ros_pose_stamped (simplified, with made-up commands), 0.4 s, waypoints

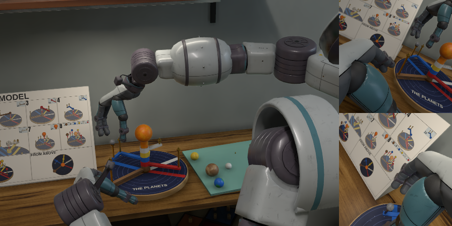R 654 515 157, -21 10 -97, 81 58 -11, 73, tips 22 8 154, 34 102 155, 9 102 155. L 418 533 103, 48 -63 -61, -82 -57 -5, 119, tips 21 14 152, 30 -130 154, 6 -130 155. Base. Camera -573 572 757, 90 -18 -40, -20 -98 -2
right_pose: {position: {x: 0.6541, y: 0.5149, z: 0.1569}, orientation: {x: -0.459, y: -0.881, z: 0.003, w: 0.118}}
right_gripper: {position: 0.0732}
right_thumb: {thumb_x: 0.0216, thumb_y: 0.0082, thumb_z: 0.1537}
right_index: {index_x: 0.0337, index_y: 0.1019, index_z: 0.1549}
right_middle: {middle_x: 0.0086, middle_y: 0.1016, middle_z: 0.1547}
left_pose: {position: {x: 0.4180, y: 0.5332, z: 0.1030}, orientation: {x: 0.788, y: -0.428, z: 0.402, w: 0.184}}
left_gripper: {position: 0.1190}
left_thumb: {thumb_x: 0.0214, thumb_y: 0.0137, thumb_z: 0.1519}
left_index: {index_x: 0.0299, index_y: -0.1296, index_z: 0.1536}
left_middle: {middle_x: 0.0058, middle_y: -0.1301, middle_z: 0.1545}
base: {forward: 0.0000, left: 0.0000, turn_left: 0.000}

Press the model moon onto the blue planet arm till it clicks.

right_pose: {position: {x: 0.6536, y: 0.5147, z: 0.1565}, orientation: {x: -0.461, y: -0.879, z: 0.005, w: 0.122}}
right_gripper: {position: 0.0611}
right_thumb: {thumb_x: 0.0216, thumb_y: 0.0128, thumb_z: 0.1537}
right_index: {index_x: 0.0336, index_y: 0.0936, index_z: 0.1549}
right_middle: {middle_x: 0.0086, middle_y: 0.0934, middle_z: 0.1547}
left_pose: {position: {x: 0.4181, y: 0.5341, z: 0.1033}, orientation: {x: 0.788, y: -0.428, z: 0.402, w: 0.184}}
left_thumb: {thumb_x: 0.0213, thumb_y: 0.0135, thumb_z: 0.1519}
left_middle: {middle_x: 0.0058, middle_y: -0.1303, middle_z: 0.1545}
base: {forward: 0.0000, left: -0.0003, turn_left: 0.000}
